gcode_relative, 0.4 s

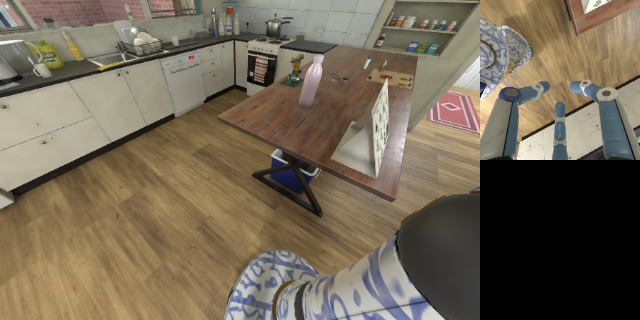R 259 -275 367, 15 -19 -97, 13 -97 21, 38, tips 0 -27 147, 23 13 146, -23 14 146. Base. Head 11 46. Camera 19 166 557, 69 13 -72, 19 -98 0

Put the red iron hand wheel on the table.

G91 G1 X0.0 Y0.0 Z0.0 A0.0 B0.0 C0.0 S37.8
M100 (base) 7.2 -103.7 7.6
